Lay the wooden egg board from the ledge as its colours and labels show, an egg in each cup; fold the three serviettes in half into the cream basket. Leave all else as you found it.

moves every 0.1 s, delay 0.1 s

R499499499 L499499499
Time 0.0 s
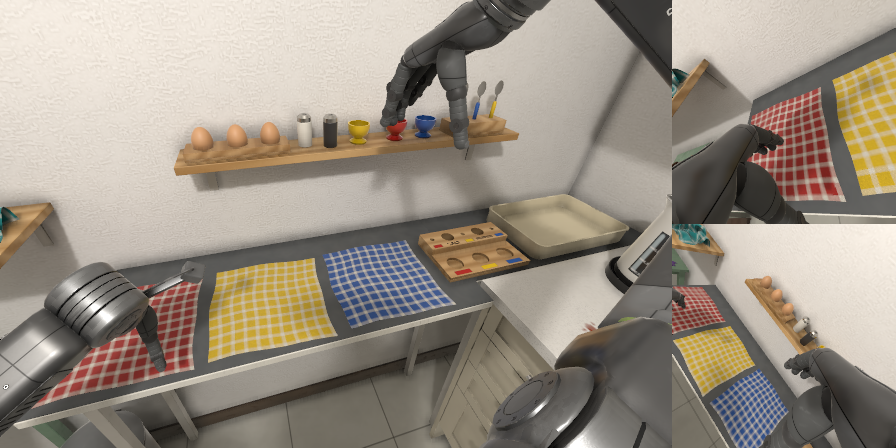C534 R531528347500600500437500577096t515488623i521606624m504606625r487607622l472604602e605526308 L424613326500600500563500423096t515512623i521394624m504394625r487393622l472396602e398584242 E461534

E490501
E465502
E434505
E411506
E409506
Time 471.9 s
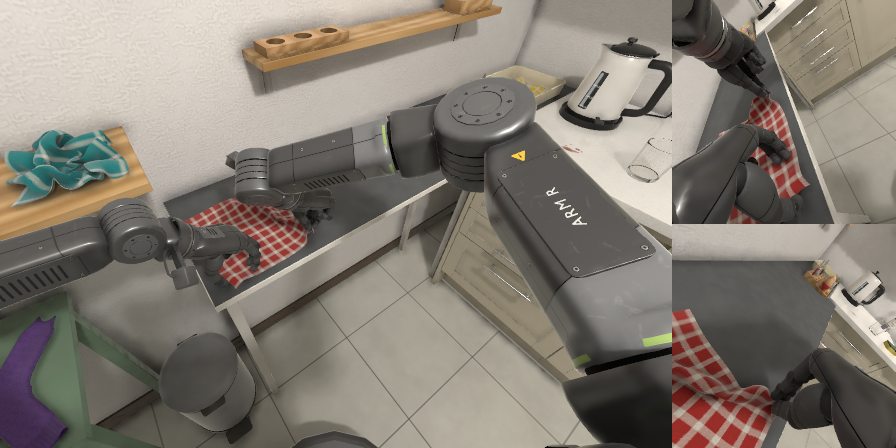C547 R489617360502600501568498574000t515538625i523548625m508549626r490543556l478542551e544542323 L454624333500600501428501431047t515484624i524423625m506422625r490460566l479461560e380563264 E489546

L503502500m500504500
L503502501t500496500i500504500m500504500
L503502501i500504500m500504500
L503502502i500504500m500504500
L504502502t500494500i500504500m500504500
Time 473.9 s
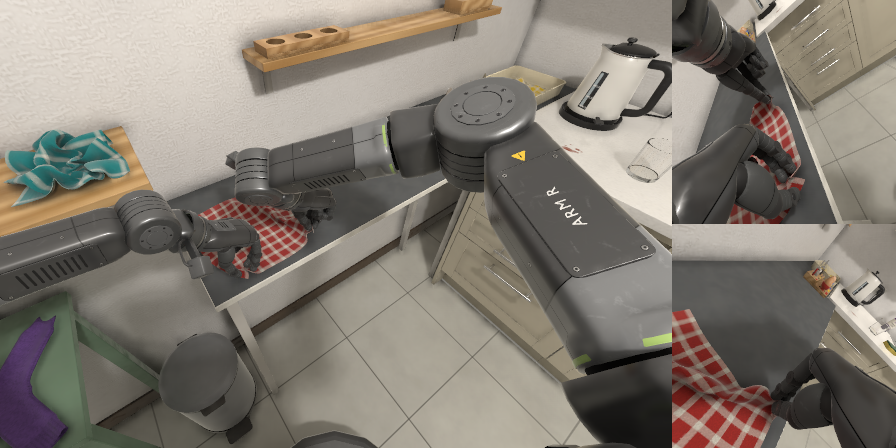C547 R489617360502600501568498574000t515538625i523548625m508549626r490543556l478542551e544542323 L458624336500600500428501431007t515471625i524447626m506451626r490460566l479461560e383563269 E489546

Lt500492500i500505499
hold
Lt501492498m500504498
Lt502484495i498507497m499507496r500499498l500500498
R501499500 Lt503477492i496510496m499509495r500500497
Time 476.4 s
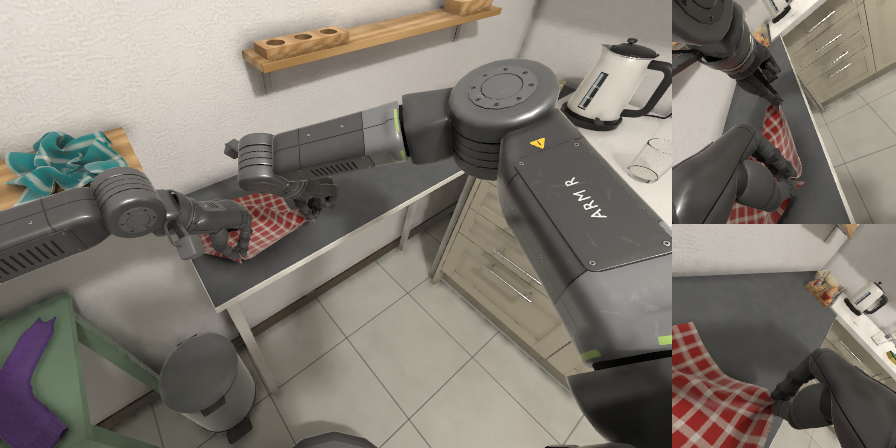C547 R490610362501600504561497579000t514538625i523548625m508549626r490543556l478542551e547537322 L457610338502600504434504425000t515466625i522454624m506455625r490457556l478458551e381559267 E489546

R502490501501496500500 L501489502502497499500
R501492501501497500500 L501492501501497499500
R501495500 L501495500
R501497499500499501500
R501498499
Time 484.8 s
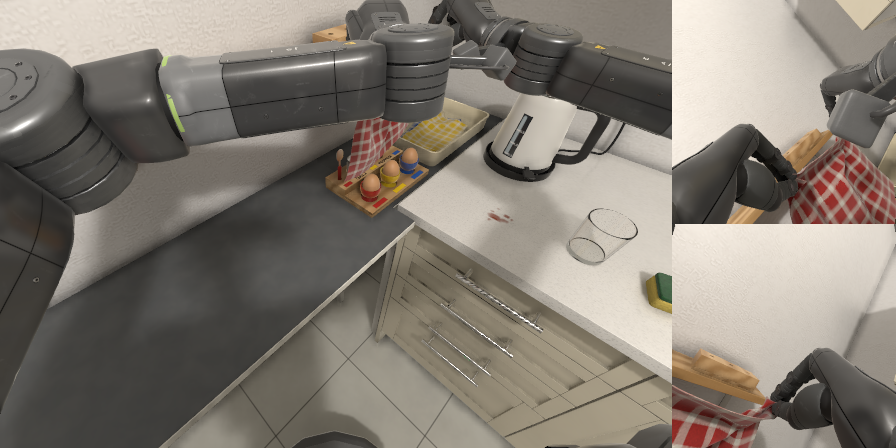C547 R545540405463557573484419556000t514537625i523547625m508549626r490543556l478542551e618536298 L519540373494570571506571430000t516466625i522454624m506455625r490457556l478458551e448529302 E489546

B548458487
B546459487
B542462488
B539465489
B535469490
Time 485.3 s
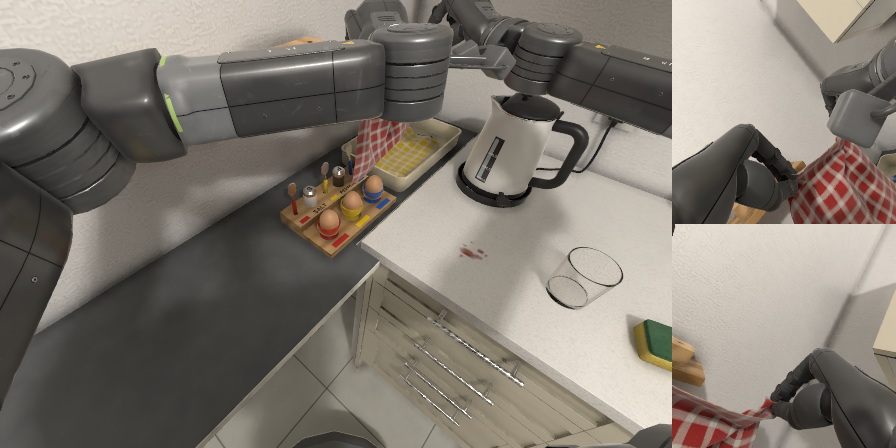C547 R544540404463558573484419556000t514537625i523547625m508548626r490543556l478542551e617536297 L519540373494570571506571430000t516466625i522454624m506455625r490457556l478458551e447529301 E489546

B531473491
B527476493
B523480494
B518485495
B512489496
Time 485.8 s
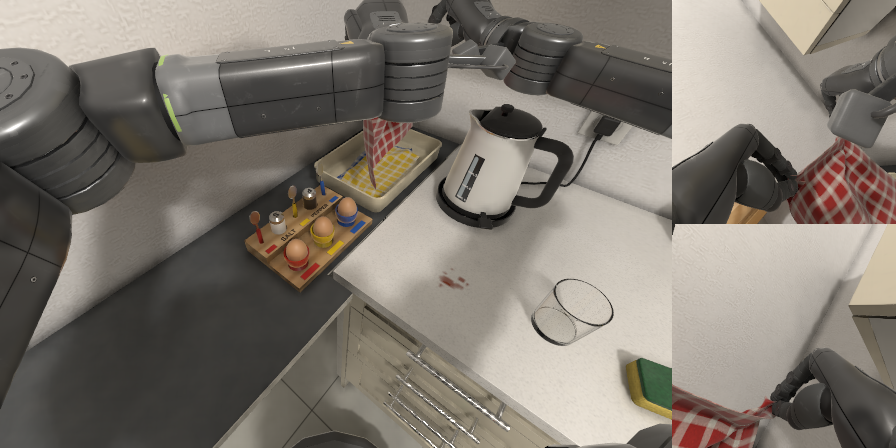C547 R544540404463558573484419556000t514537625i523547625m508548626r490543556l478542551e616536295 L518540373494570571506571430000t516466625i522454624m506455625r490457556l478458551e445529299 E489546

B507494498
hold
hold
hold
hold
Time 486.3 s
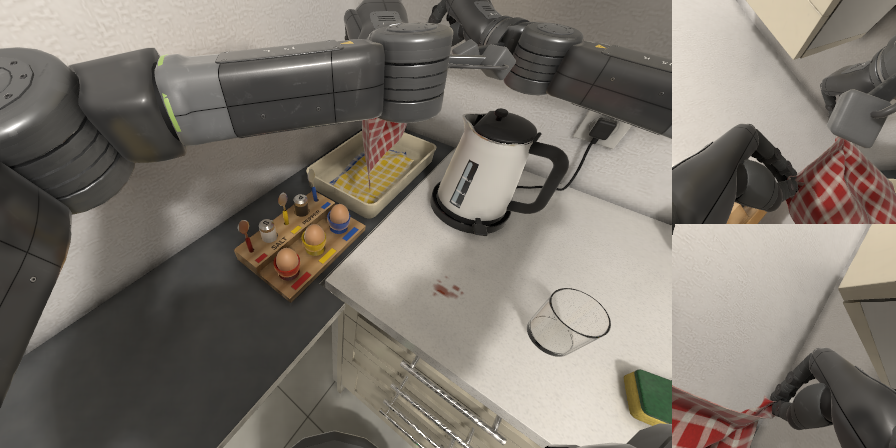C547 R544540404463557573484419556000t514537625i523547625m508548626r490543556l478542551e616536296 L518540373494570571506571430000t516466625i522454624m506455625r490457556l478458551e445529299 E489546

hold
hold
hold
hold
hold
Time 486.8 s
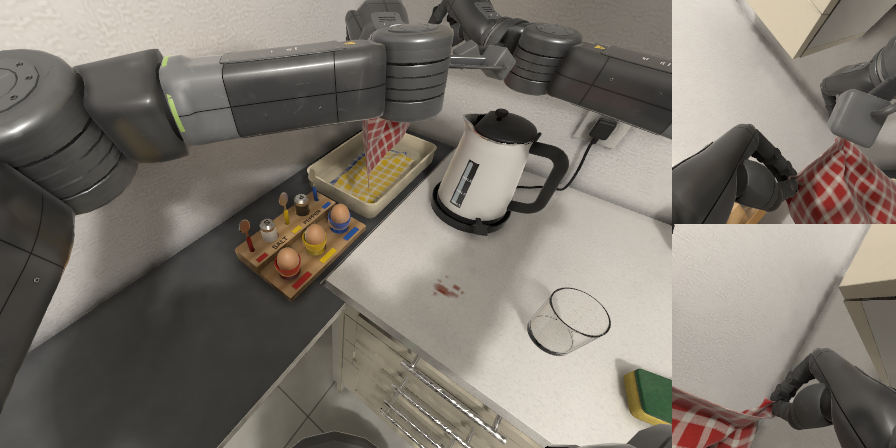C547 R545540405463558573484419556000t514537625i523547625m508548626r490543556l478542551e616536295 L519540373494570571506571430000t516466625i522454624m506455625r490457556l478458551e445529299 E489546

hold
hold
hold
hold
hold
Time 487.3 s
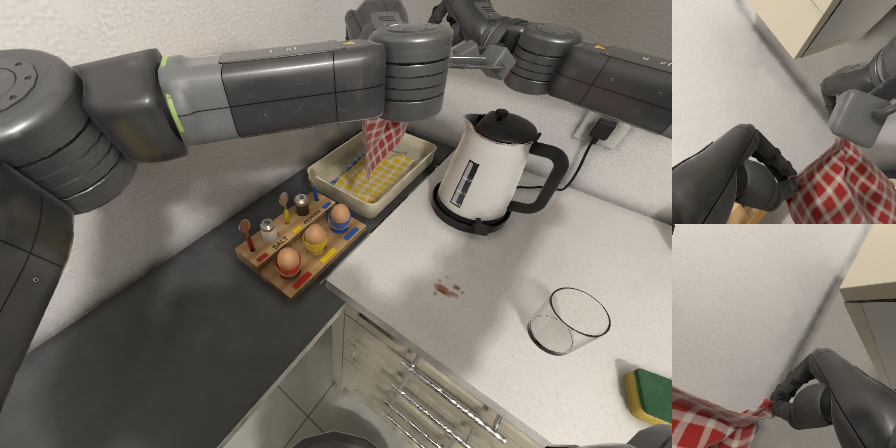C547 R545540405463558573484419556000t514537625i523547625m508548626r490543556l478542551e616536296 L519540373494570571506571430000t516466625i522454624m506455625r490457556l478458551e446529299 E489546

hold
hold
hold
hold
hold
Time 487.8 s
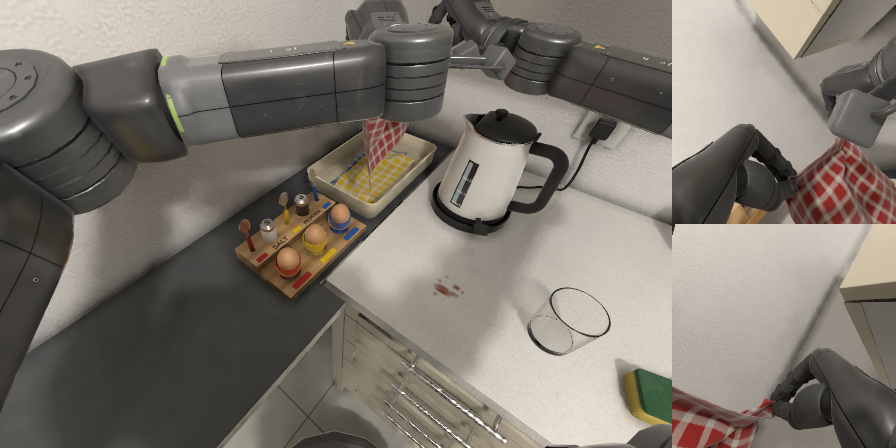C547 R545540405463558573484419556000t514537625i523547625m508548626r490543556l478542551e616536296 L519540373494570571506571430000t516466625i522454624m506455625r490457556l478458551e446529299 E489546

hold
R501498501 L500499501
R503499504 L502499504500501499500
R505500508500501499500 L505500508500502498500
R506501511 L506501511500502498500
R507502513499501499500 L507503514501503498500
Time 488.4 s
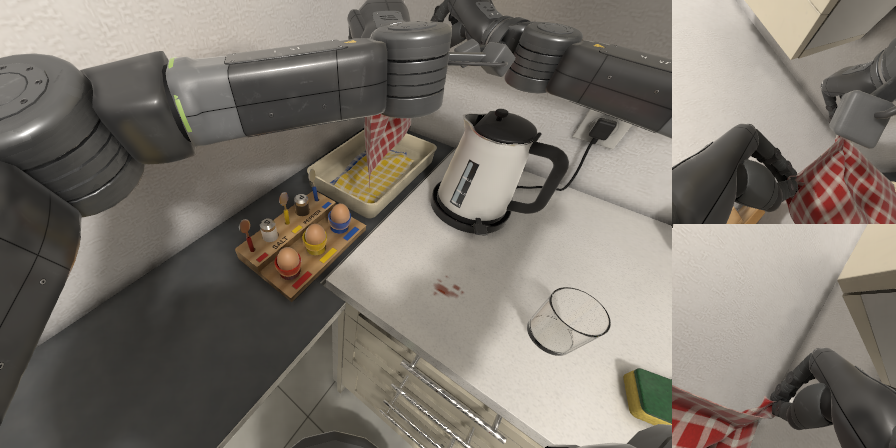C547 R547540408464558573484419556000t514537625i523547625m508548626r490543556l478542551e615536297 L521541377497570571506571430000t516466625i522454624m506455625r490457556l478458551e447530299 E489546

R509504515499502499500 L508504515501503498500
R509504515499502498500 L508506515500503497500
R508506514498502498500 L507507514500504497500
R506507512498502498500 L505508513501504497500
R504508512498503498500 L504509511500504497500
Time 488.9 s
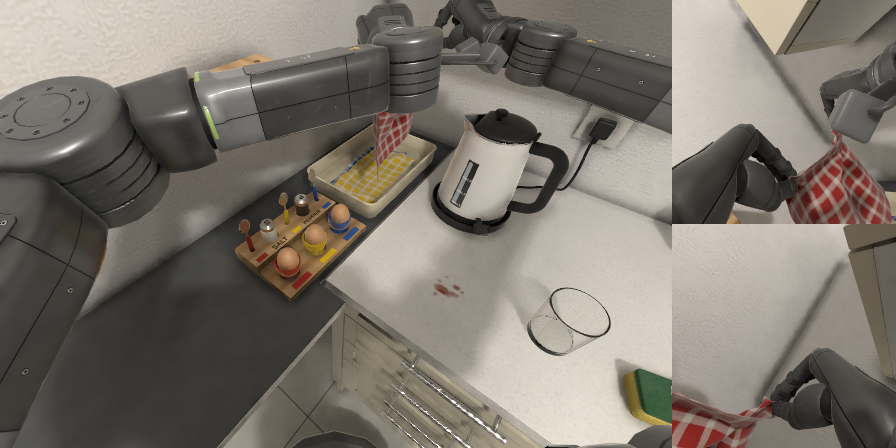C547 R551544416468561572483421559000t514537625i523547625m508548626r490543556l478542551e611535300 L525544385504570571504571430000t516466625i522454624m506455625r490457556l478458551e451535300 E489546

R503511511497503499500 L503511511499504497500
R503514511496504499500 L502514511497505497500e502509501
R502517510495504498500 L501518511496505498500e503508501
R501518509494505498500 L500518510495505498500
R500516506493505499500 L500517506495504498500
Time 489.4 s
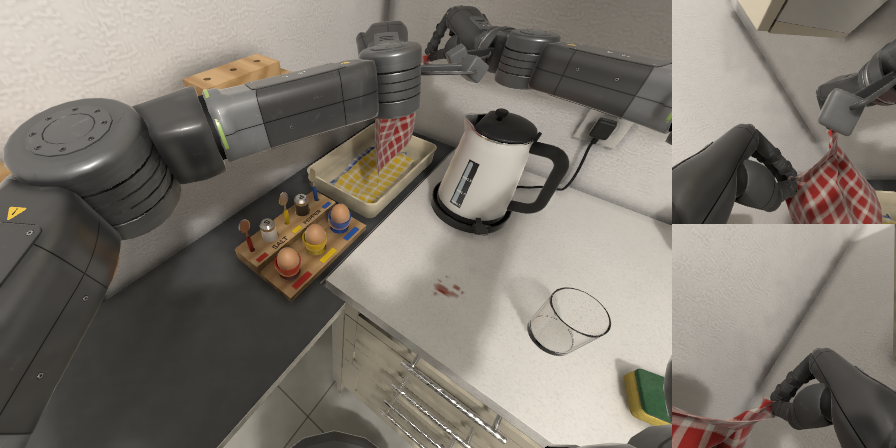C547 R553553422474567569485426566000t514537625i523547625m508548626r490543556l478542551e606534304 L527553391513574566502567426000t516466625i522454624m506455625r490457556l478458551e451539301 E489546

R499514504492504500500 L499515503496503498500
R498511501492504501500 L499512500497503499500
R499509500492505501500 L499511499497503500500
R500509499491505501500 L499509498498502500500
R499508499490505502500 L499509499498502500500
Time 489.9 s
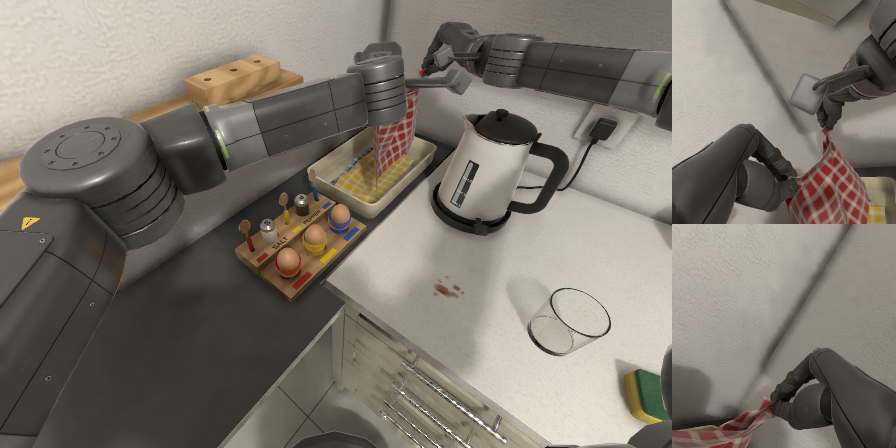C547 R553559423478575562491435576000t514537625i523547625m508549626r490543556l478542551e602528306 L527559392517577561499562422000t516466625i522454624m506455625r490457556l478458551e451542301 E489546

R499508499489506503500e480479505 L499509498498502500500
R499507499488506503500e479481505 L499508498498502501500
R500505499488506502500e480484504 L499506498
R500502499490506503500e483489505 L499504498499501500500
R500502499491505503500 L500503498500501500500
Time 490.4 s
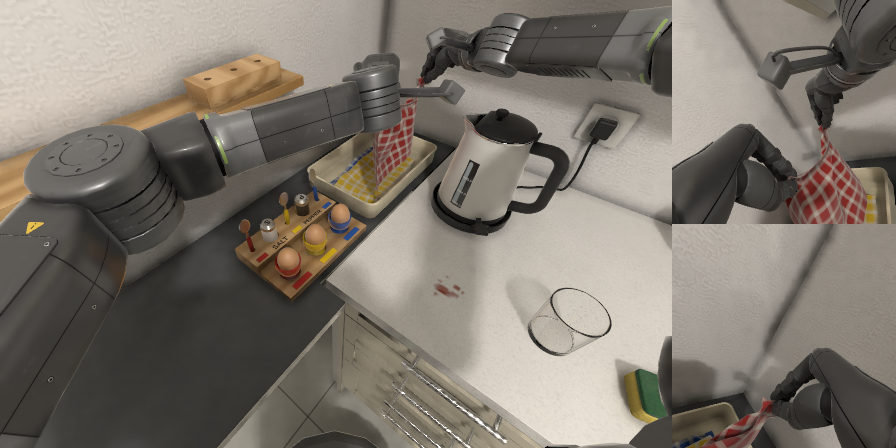C547 R554564423479586547503453588000t514538625i523548625m508549626r490543556l478542551e592517308 L528564392518579558496560420000t516466625i522454624m506455625r490457556l478458551e450545301 E489546

R499501498492504502500e494501504 L500501498500501500500
R499501498494503502500 L500500498500501501500
R499501498496502502500 L499500498
R499499498498501501500
L499499499
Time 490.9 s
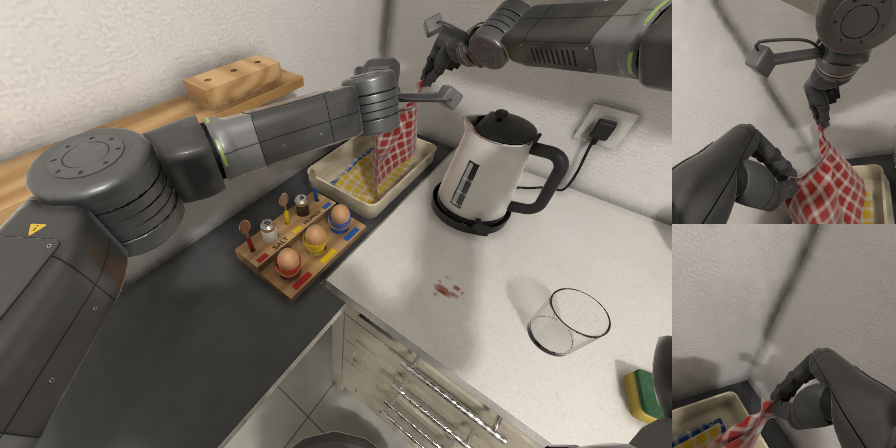C547 R554565423478589540508461592000t514538625i523548625m508549626r490543556l478542551e590518309 L528565391518580558494560420000t516466625i522454624m506455625r490457556l478458551e450545301 E489546

hold
R499499498
hold
hold
hold
hold
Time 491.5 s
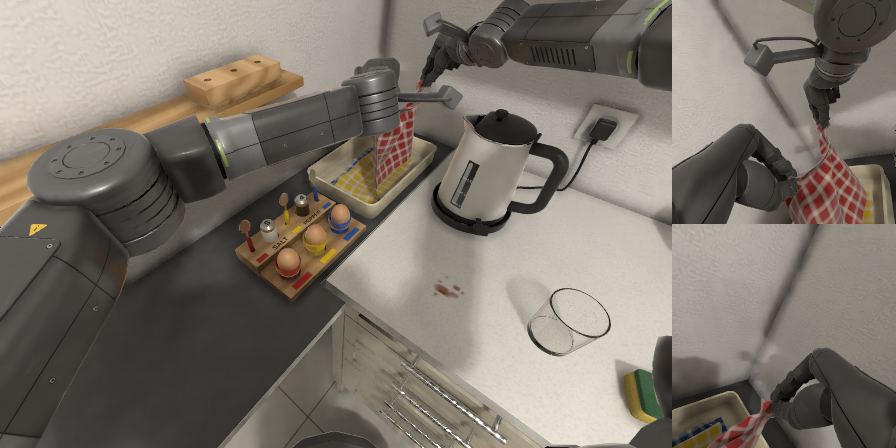C547 R554565423478589539509461592000t514538625i523548625m508549626r490543556l478542551e590518309 L528565392518580558495560420000t516466625i522454624m506455625r490457556l478458551e450545301 E489546

hold
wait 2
R498500498499502499500e499505503 L499500498
R497502499497504498500e496506504 L498502499499501502500
R496505500496505497500 L497505500498501503500
R495506501495506496500e490507507 L497506501498501504500
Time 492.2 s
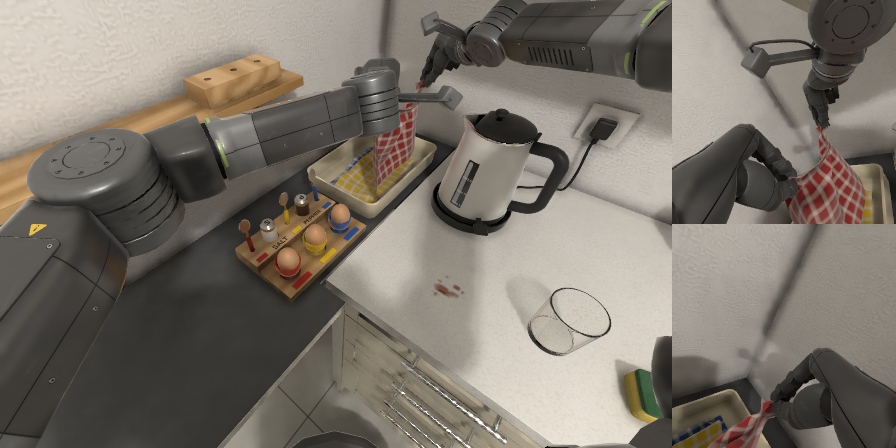C547 R554566423481591538511464593000t514538625i523548625m508549626r490543556l478542551e588519310 L528566392517580557493559419000t515466625i522454624m506455625r490457556l478458551e450545301 E489546

R495509501494508495500e488511510 L497510500497502505500
R495511502493509495500e484513512 L496511501497502505500
R494512502494509496500e481511512 L495512502497503505500
R493512502495508496500e480510511 L495512502497503505500
R494512502497507497500e483511510 L494512503497503504500
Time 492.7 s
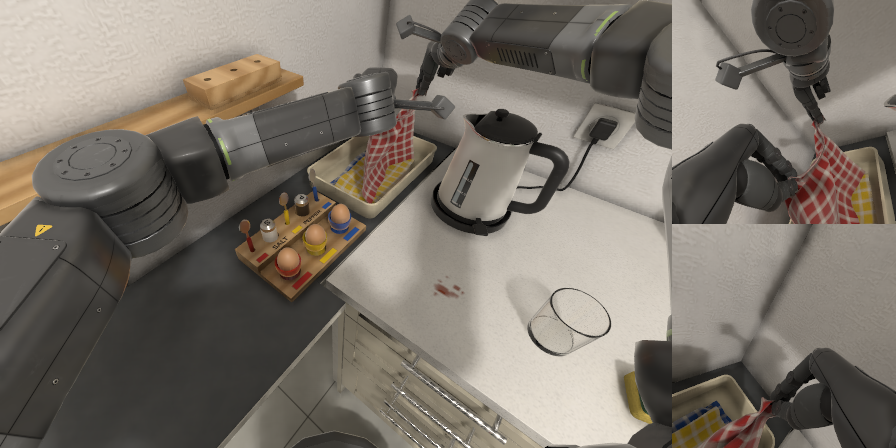C547 R552572424492595530522473594000t514538625i523548625m508549626r490543556l478542551e581524315 L526572393512584552485554417000t515466625i522454624m506455625r490457556l478458551e451546301 E489546

R494511503498506499500e486512508 L495511503498504503500
R494511503499505500500e487512508 L494511503498504503500
R493511503499505500500e487513507 L493510503498504503500
R493510503499504500500e488515507 L493510503498503502500
R494508503 L493508503499503502500
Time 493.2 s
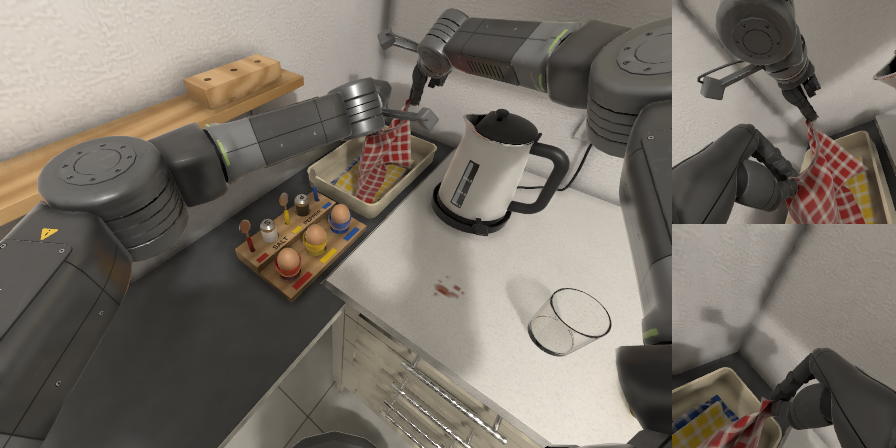C547 R549579427497596527530476592000t514538625i523548625m508549626r490543556l478542551e575530319 L523579395510587548477549416000t515465625i522454624m506455625r490457556l478458551e450548301 E489546

R495506502500502500500 L495507502
R495505501 L496505502499502501500
R496503500500501500500 L496503501
R497502500 L497502500500501501500
hold
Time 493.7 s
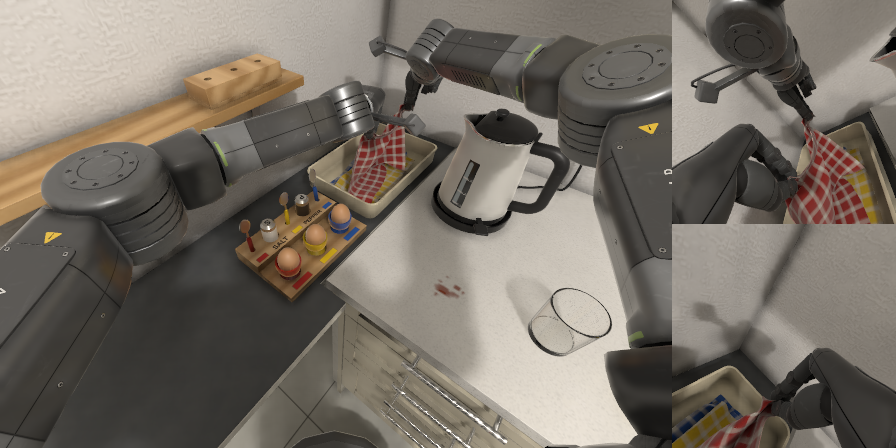C547 R547582428497596526533476591000t514538625i523548625m508549626r490543556l478542551e572532320 L521582397510588546473547416000t515465625i522454624m506455625r490457556l478458551e450549301 E489546

hold
hold
L499498498
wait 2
R500496498 L499496498
R501494497501499501500 L500494497501499499500
